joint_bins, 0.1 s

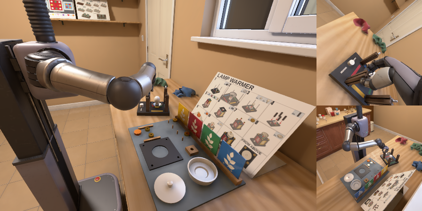R joints 81 47 94 112 -95 -51 -4, 453 7 122, 1 2 -100, 36 93 2, 16, tips 13 25 104, 20 54 105, 6 54 105, -9 37 47. Torso joints 823. Base. Camera 232 -715 458, 33 82 -47, 93 -36 2

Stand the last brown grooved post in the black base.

130 128 129 128 130 126 128 65 128 127 128 128 129 128 128 129 128 128 128 128 128 128 128 128
